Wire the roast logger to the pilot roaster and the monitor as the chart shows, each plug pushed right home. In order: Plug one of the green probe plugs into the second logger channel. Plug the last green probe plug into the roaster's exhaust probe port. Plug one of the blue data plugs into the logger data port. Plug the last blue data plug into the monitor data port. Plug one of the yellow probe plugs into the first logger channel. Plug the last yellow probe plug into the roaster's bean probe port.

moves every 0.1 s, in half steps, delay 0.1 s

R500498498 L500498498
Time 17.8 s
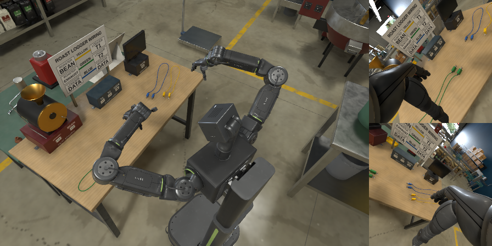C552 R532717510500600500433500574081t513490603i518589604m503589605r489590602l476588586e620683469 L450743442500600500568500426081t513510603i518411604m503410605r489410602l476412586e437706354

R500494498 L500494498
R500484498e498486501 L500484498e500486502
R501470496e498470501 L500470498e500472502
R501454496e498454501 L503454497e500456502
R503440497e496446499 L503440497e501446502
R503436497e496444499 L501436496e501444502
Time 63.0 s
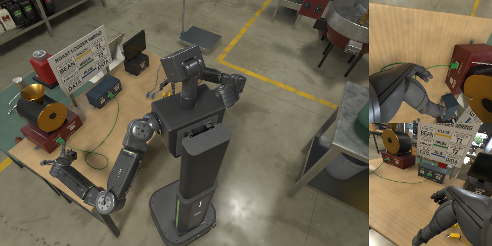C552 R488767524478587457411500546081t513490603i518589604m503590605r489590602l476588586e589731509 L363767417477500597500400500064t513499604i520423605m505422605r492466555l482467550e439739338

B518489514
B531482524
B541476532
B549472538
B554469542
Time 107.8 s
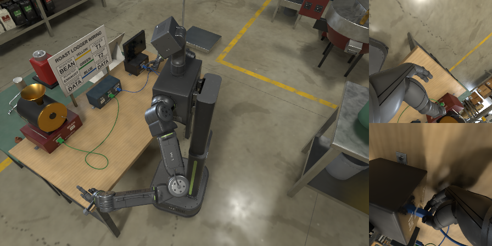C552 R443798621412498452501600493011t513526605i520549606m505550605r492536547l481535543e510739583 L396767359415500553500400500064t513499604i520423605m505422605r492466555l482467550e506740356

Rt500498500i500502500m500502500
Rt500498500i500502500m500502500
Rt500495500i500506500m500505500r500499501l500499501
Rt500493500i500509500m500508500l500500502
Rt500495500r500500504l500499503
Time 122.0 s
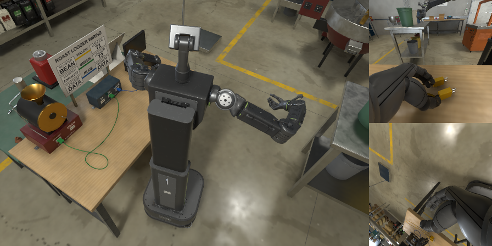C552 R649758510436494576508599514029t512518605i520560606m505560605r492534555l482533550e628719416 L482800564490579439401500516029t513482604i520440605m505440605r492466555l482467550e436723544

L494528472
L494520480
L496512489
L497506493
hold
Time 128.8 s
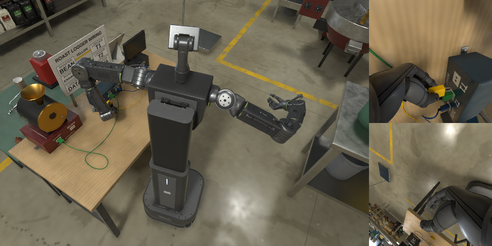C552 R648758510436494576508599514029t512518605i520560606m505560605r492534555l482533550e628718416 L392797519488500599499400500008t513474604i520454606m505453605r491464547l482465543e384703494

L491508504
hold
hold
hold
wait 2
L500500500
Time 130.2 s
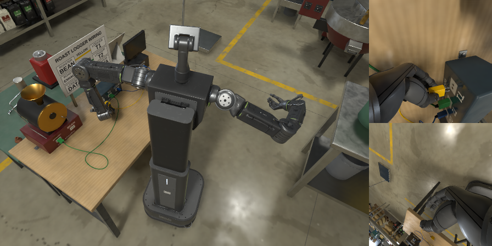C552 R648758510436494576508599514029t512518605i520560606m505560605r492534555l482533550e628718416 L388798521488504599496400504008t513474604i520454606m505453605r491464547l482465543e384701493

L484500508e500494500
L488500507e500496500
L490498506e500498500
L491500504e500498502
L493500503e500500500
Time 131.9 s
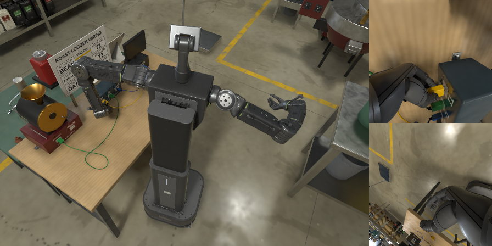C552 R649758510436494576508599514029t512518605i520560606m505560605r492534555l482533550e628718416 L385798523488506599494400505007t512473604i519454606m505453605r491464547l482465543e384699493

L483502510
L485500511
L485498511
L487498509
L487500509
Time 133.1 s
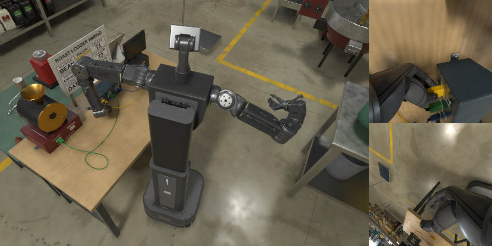C552 R648758510436494576508599514029t512518605i520560606m505560605r492534555l482533550e628718416 L384798524488506599494400505007t512473604i519454606m505453605r491464547l482465543e384699493

hold
Lt506473488m499513493
hold
hold
hold
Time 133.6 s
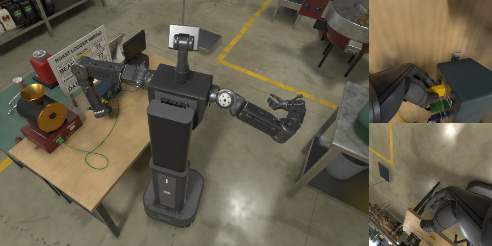C552 R648758510436494576508599514029t512518605i520560606m505560605r492534555l482533550e628718416 L384798524488506599494400505007t513473604i519454606m508453605r491464547l482465543e384699493

hold
Lt502486496i499509497m497507497
Lt500499500i500500501m500501500
Lt500501500i500499500m501499500
Lt500501499i499499499m501498499
Lt500502499i500496500m500498499
Li500496499m500497499
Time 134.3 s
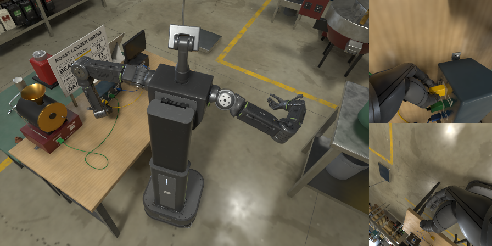C552 R648758510436494576508599514029t512518605i520560606m505560605r492534555l482533550e628718416 L384798523488506599494400505012t513476604i519453607m508451605r491464547l482465543e384700493

Lt500507500i500487499m501491500r500502502l500501503
Li500490497m499490500r501503503
Lt499504500i501489499m498493500r500500504l500501505
Lt499500501i501496500r500500503
L501498496m498499500r500500502
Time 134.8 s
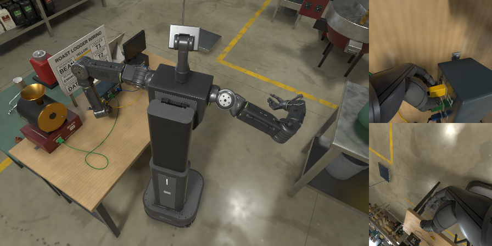C552 R648758510436494576508599514029t512518605i520560606m505560605r492534555l482533550e628718416 L384798523488506599494400505029t513482604i520440605m507441605r491465551l481466547e384699493

L503498488r500500502
L506496477r500500502l500500501
L509492463
L514480452r500500502
L515464444l501500501
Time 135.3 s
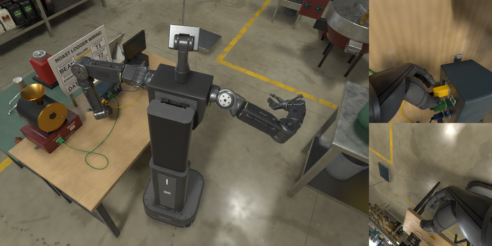C552 R648758510436494576508599514029t512518605i520560606m505560605r492534555l482533550e628718416 L386797518488506599494400505028t512481605i520441606m506440605r492466554l481466549e384699493

L517448445t500501500i500499500
L516436450r500500501
L514434460l500501501
L510444474
L506462485
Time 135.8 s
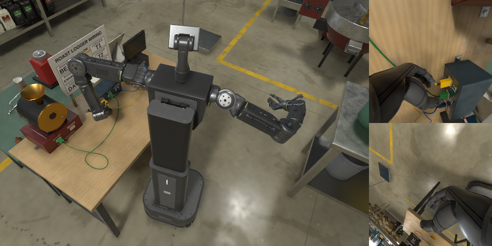C552 R648758510436494576508599514029t512518605i520560606m505560605r492534555l482533550e628718416 L389785509487506599494400506029t512482605i520440606m506440605r492466555l482467550e383689488

L501480494502502500500
hold
hold
hold
hold
B502499496
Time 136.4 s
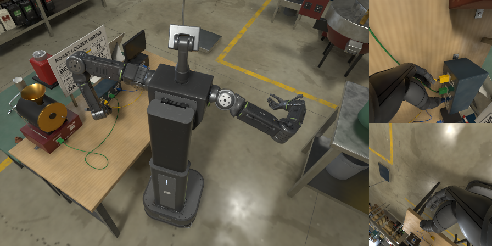C552 R648758510436494576508599514029t512518605i520560606m505560605r492534555l482533550e628718416 L389782508488505599495400505029t512482605i520440606m506440605r492466555l482467550e383687487

B509496483
B518491465
B527486449
B533483438
B536481432
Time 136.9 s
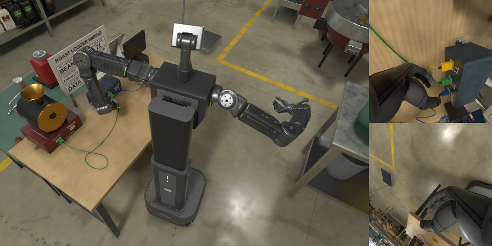C552 R660757500444494583510599513029t512518605i520560606m505560605r492534555l482533550e631718408 L403783526499505600495400505029t512482605i520440606m506440605r492466555l482467550e398687511

B536481431
B532483437
B526487449
B518491465
B509495483
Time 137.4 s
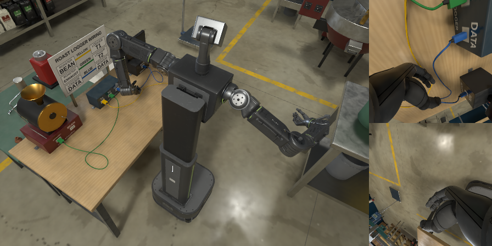C552 R684758478463494593512599511029t512518605i520560606m505560605r492534555l482533550e633718395 L438782559520506598497400506029t512482605i520440606m506440605r492466555l482467550e426687542

hold
hold
hold
hold
hold
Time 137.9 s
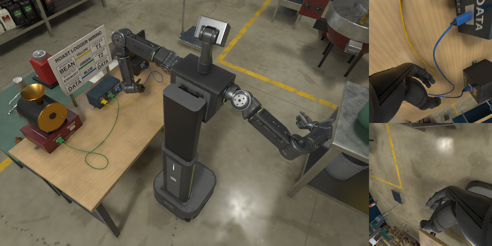C552 R684758476465494593512599511029t512518605i520560606m505560605r492534555l482533550e634718394 L440782560522505597496400506029t512482605i520440606m506440605r492466555l482467550e427687543

L502500500
hold
hold
L502500499496496499500
L510502500490492498500
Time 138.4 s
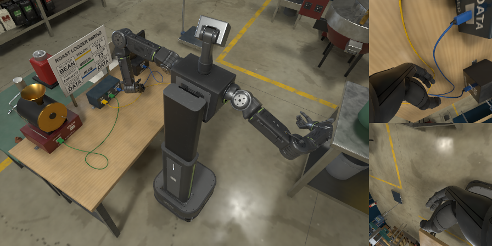C552 R685758476465494593512599511029t512518605i520560606m505560605r492534555l482533550e634718394 L440782560522505597497400506029t512482605i520440606m506440605r492466555l482467550e427687543

L522502501482484498500
L530504503474478496500
L536504504468472496500
L538506505465470494500
L537508507463470493500
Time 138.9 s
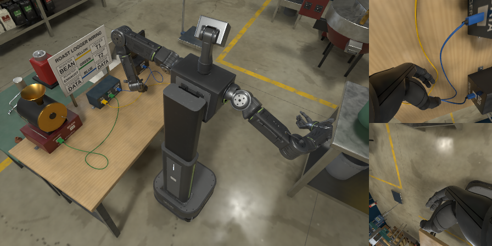C552 R685758476465494593512599511029t512518605i520560606m505560605r492534555l482533550e634718394 L445784561508521598493403521029t512482605i520440606m506440605r492466555l482467550e427681541

L535508510463470491500
L532506514463470493500
L531504518463470493500
L528500521461470493500
L529498523461470493500
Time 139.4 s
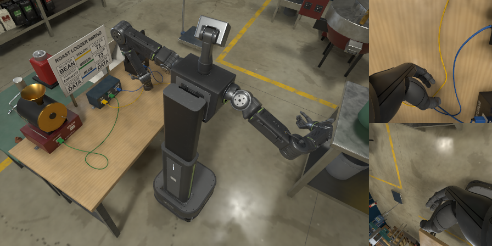C552 R685758476465494593512599511029t512518605i520560606m505560605r492534555l482533550e634718394 L451786563489546588481412544029t512482605i520440606m506440605r492466555l482467550e429675541

L532496520462470495500
L538496513462470497500
L546494505462468497500
L552494498462468497500
L555494493464466496500
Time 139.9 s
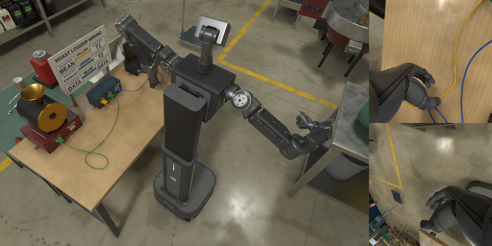C552 R685758476465494593512599511029t512518605i520560606m505560605r492534555l482533550e634718394 L458786566473569567467428561029t512482605i520440606m506440605r492466555l482467550e437671550

L556494489464466496500
L554492488464466496500
L550492489464466496500e524504528
L547494495464466496500e513514522
L543496500464466496500e497528512
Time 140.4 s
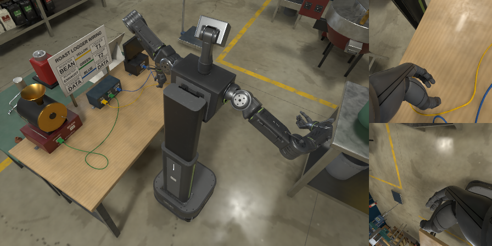C552 R685758476465494593512599510029t512518605i520560606m505560605r492534555l482533550e634718394 L470785563462584539450445567029t512482605i520440606m506440605r492466555l482467550e443671557

L540498503462466495500e488540507
L540498505463468493500
L540498505463468493500
L538500505463468493500
L538504505462466495500
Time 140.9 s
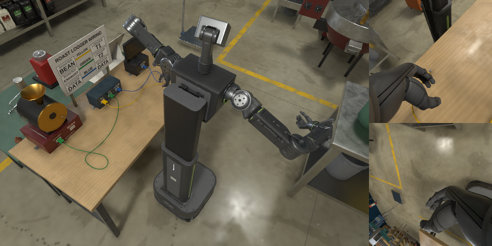C552 R685758476465494593512599511029t512518605i520560606m505560605r492534555l482533550e634718394 L479785563459591506433465565029t512482605i520440606m506440605r492466555l482467550e440682558

L537508507462466495500
L537514507462468495500
L535520506465468494500
L534528506464468496500
L534534506464468496500
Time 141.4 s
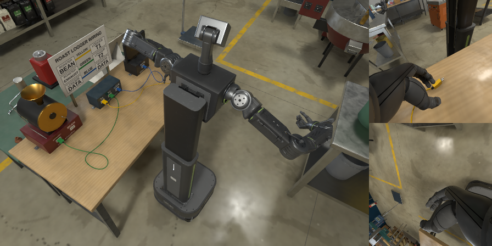C552 R685758476465494593512599510029t512518605i520560606m505560605r492534555l482533550e634718394 L487787564466590472417485554029t512482605i520440606m506440605r492466555l482467550e435706555

L534540506466470496500e516616483
L532540504468472496500e526588494
L528534503476478496500e526558502
L520526501482484498500e520538503
hold
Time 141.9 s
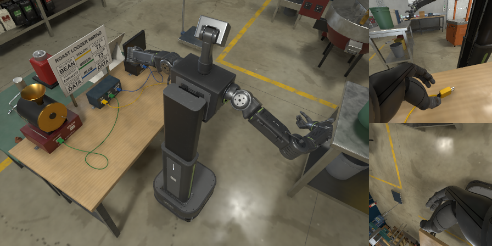C552 R685758476465494593512599510029t512518605i520560606m505560605r492534555l482533550e634718394 L494794564477580445407499538029t512482605i520440606m506440605r492466555l482467550e439725553

L502506499496496499500
hold
hold
hold
L497506493
L495514486e498492501
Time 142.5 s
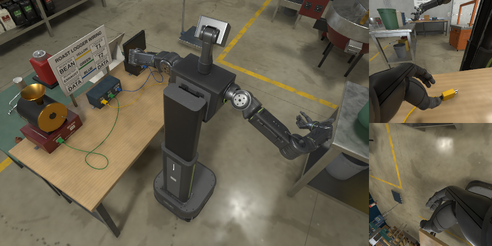C552 R685758476465494593512599511029t512518605i520560606m505560605r492534555l482533550e634718394 L495796564478579442406500535029t512482605i520440606m506440605r492466555l482467550e440726554

L490526473e496494499
L486536464e495494497
L485542461
L486540464
L490530475
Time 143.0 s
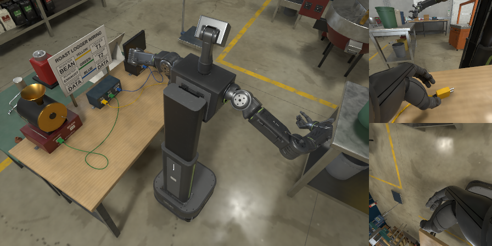C552 R685758476465494593512599511029t512518605i520560606m505560605r492534555l482533550e634718394 L493802558478579442406500535029t512482605i520440606m506440605r492466555l482467550e439726553

L494520484
L496510491
L497504495
hold
Lt500495500i500504500m500502501
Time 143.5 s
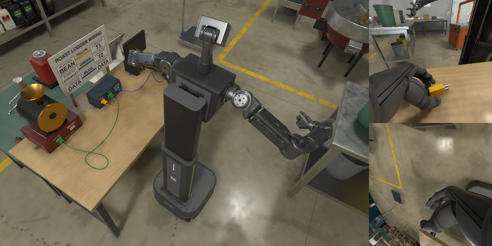C552 R685758476465494593512599511029t512518605i520560606m505560605r492534555l482533550e634718394 L492806555478579442406500535029t512482605i520440606m506440605r492466555l482467550e439727552

Lt500493500i500506500m500504501
Li500506500m500505500
Lt500494500i500506500m500506500
Lt500494500i500506500m500506500
Lt500494500i500506500m500505500
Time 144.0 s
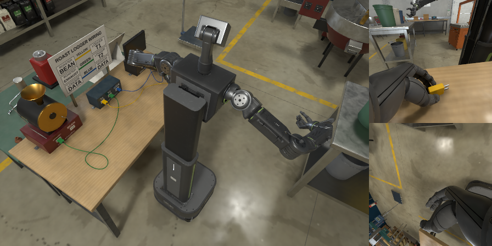C552 R685758476465494593512599511029t512518605i520560606m505560605r492534555l482533550e634718394 L492806555478579442406500535015t512474605i520447606m506446606r492466555l482467550e439727552

Lt500494500i500506500m500506500
Lt500498499i500502499m500502499
Lt501490497i499505498m499504498l501500499
Lt502483493i498508496m499507496r500500497l501500498
Lt502478491i498510496m499509495
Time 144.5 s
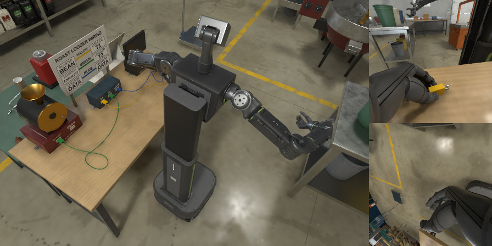C552 R685758476465494593512599511029t512518605i520560606m505560605r492534555l482533550e634718394 L492806555478579442406500535009t512472605i520450606m505450605r492466555l482467550e439727552

Lm500509496l501500498
Lt502480492r500500498l501500498
Li498511496r500500498
Lr500500498l500500498
hold
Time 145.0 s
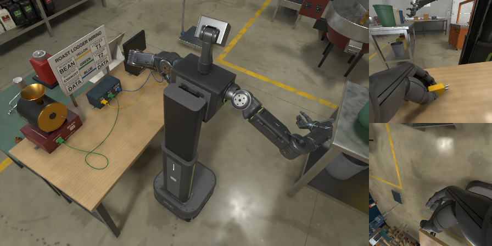C552 R685758476465494593512599511029t512518605i520560606m505560605r492534555l482533550e634718394 L492806555478579442406500535008t512470605i521451605m506449605r492466551l483467547e439727552

Lr500500498l500500498
L498494500
L498486500
L498470500502500500500t503481493r500499498l500499499
L497454497504502501500
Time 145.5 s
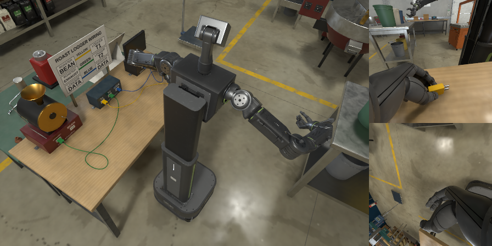C552 R685758476465494593512599511029t512518605i520560606m505560605r492534555l482533550e634718394 L492804555478579442406500535008t512470605i521451605m506449605r492466549l482467545e438725552

L492438498508506500500
L488430497512512501500
L482428498518518500500
L476432496524524502500t503480492r499499499l500499499
L474440496529528501500
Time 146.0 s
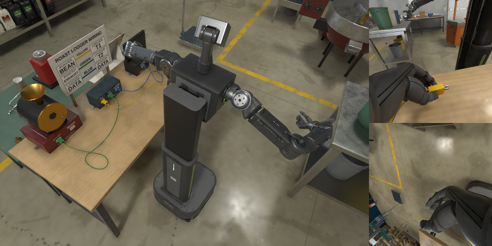C552 R685758476465494593512599511029t512518605i520560606m505560605r492534555l482533550e634718394 L490792555474583452409496542008t512471605i521451605m506450605r492465548l482466544e435707555

L472450495531530501500
L472462495529530501500
L472474497529528501500
L476482496525524500500
L482488498518518500500
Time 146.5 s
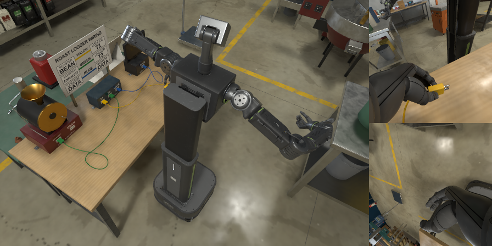C552 R685758476465494593512599511029t512518605i520560606m505560605r492534555l482533550e634718394 L485783556466591477420484558008t512470605i521451605m506449605r491464547l482465543e437687557

L488492497511512498500
hold
L496498499502502500500
Lt504480492
hold
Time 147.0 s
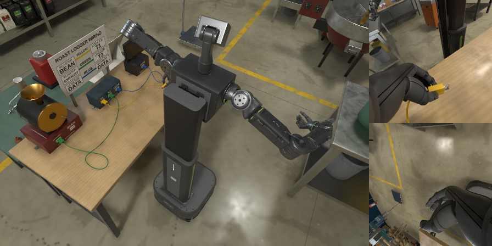C552 R685758476465494593512599511029t512518605i520560606m505560605r492534555l482533550e634718394 L483782556464592486424480562008t512470605i521451605m506449605r491464547l482465543e437684556

hold
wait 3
L497502497
hold
hold
hold
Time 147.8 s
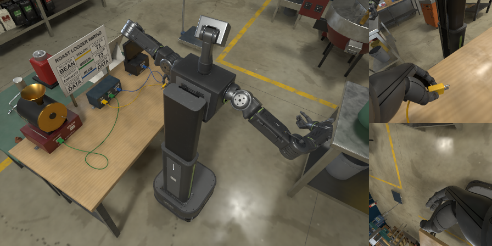C552 R685758476465494593512599511029t512518605i520560606m505560605r492534555l482533550e634718394 L483782556464592486424480562008t513470605i521451605m506450605r491464547l482465543e437684557

L498498500
B496502507
B490504519
B482507534
B475510546
B468513558
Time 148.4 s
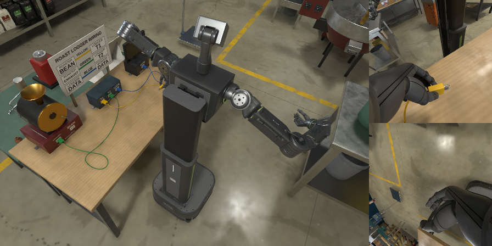C552 R680758484459494591511599511029t512518605i520560606m505560605r492534555l482533550e633718399 L473782550465592484420480557008t513470605i521451605m506450605r491464547l482465543e424683545

B463514567
B459515574
B457516578
B457516580
B457516578
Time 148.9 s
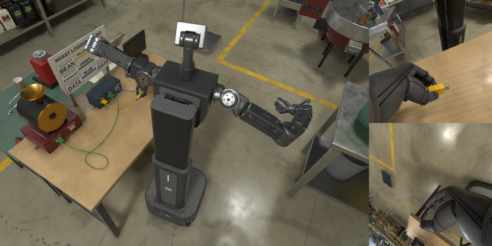C552 R651758508437494578508599514029t512518605i520560606m505560605r492534555l482533550e628718416 L434782521470592476409480535008t513470605i521451605m506450605r491464547l482465543e388683502

B459515574
B463514568
B468512559
B474510547
B481508534
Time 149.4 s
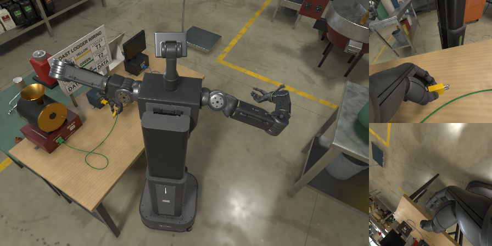C552 R619757525420494560505599516029t512518605i520560606m505560605r492534555l482533550e620718429 L406782485477592469403480512008t513470605i521451605m506450605r491464547l482465543e367684458

B489505521
hold
hold
hold
hold
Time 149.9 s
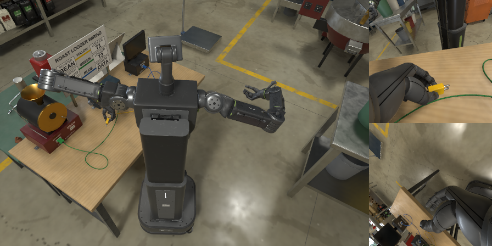C552 R613758527417494556504599516029t512518605i520560606m505560605r492534555l482533550e618718431 L401782477479592468402480507008t513470605i521451605m506450605r491464547l482465543e364684451

hold
hold
L495500495503504503500
L491502494507508506500
L486504490514516511500
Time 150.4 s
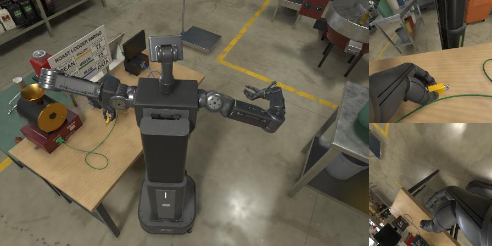C552 R613758527417494556504599516029t512518605i520560606m505560605r492534555l482533550e618718431 L401782476478592469403479508008t513470605i521451605m506450605r491464547l482465543e364683451

L479506487521524515500
L476506482526530519500
L470506480528532519500
L470508480530534522500
L468510480530534522500
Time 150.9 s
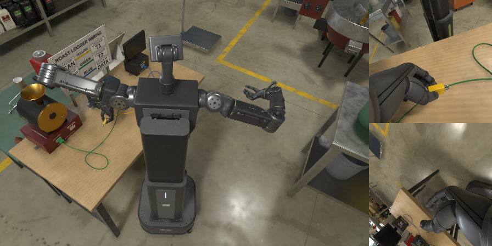C552 R613758527418494556504599516029t512518605i520560606m505560605r492534555l482533550e618718431 L396784474463592489409465521008t513470605i521451605m506450605r491464547l482465543e367675452

L465510481530534522500t505480492m499510495
L463512483528534519500
L459512484528536519500
L455512483528536519500
L452510485530536520500
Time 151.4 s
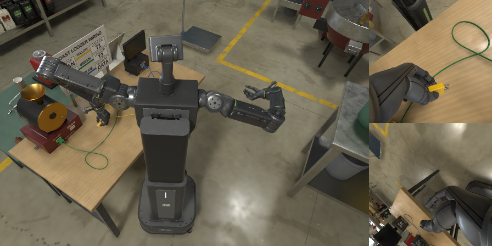C552 R613758527417494556504599516029t512518605i520560606m505560605r492534555l482533550e618718431 L388786472451585520422447533008t514471605i521450605m506450605r491464547l482465543e368670451

L452508485530534520500
L457506483530534520500
L460504480532534522500t502480492i497511496m499508496
L468504478532534522500
L477504476532534522500
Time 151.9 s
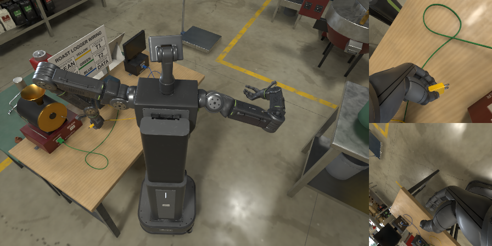C552 R613758527417494556504599516029t512518605i520560606m505560605r492534555l482533550e618718431 L378787470448570550440429537008t514471605i520450606m506450605r491464547l482465543e367672438

L481502477529532523500
L483500477529532523500
L480498479529532523500
L476498480529534523500
L472500479529534523500
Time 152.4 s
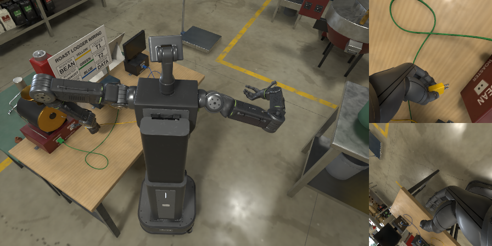C552 R613758527417494556504599516029t512518605i520560606m505560605r492534555l482533550e618718431 L374787466453547574461413531008t514471605i520450606m506450605r491464547l482465543e367676426

L470502480529534523500
L467504482529534523500e497528485
L465508483529534523500e488534518
L464516485529534523500e478548550
L464524485528534521500e473562570
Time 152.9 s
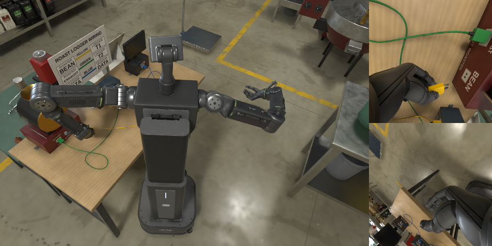C552 R613758527417494556504599516029t512518605i520560606m505560605r492534555l482533550e618718431 L367787463467522592483403518008t514471605i520450606m506450605r491464547l482465543e366683425

L463534489526532519500t501480492m499508497e476580576
L463540491524528518500e482592576
L463544499520522513500
L465542508514514510500
L471534511
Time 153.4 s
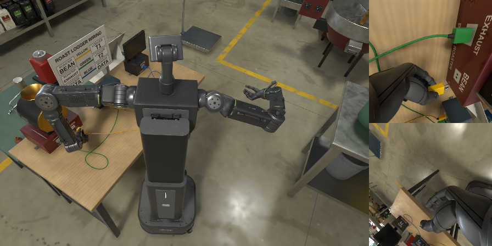C552 R613758527417494556504599516029t512518605i520560606m505560605r492534555l482533550e618718431 L360794461486502599498400502008t513470605i520450606m506450605r491464547l482465543e362699439

L477524511
L486512507
hold
hold
hold
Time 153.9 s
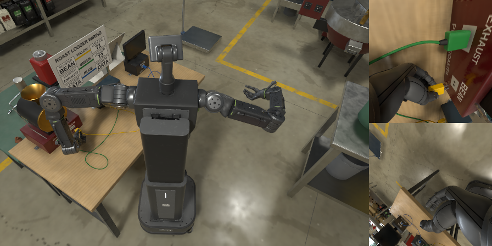C552 R613758527417494556504599516029t512518605i520560606m505560605r492534555l482533550e618718431 L357797463488500599499400500008t513470605i520450606m506450605r491464547l482465543e363703441

L494500501
L487500503500502500500
L482502506
L480502508
L481500510
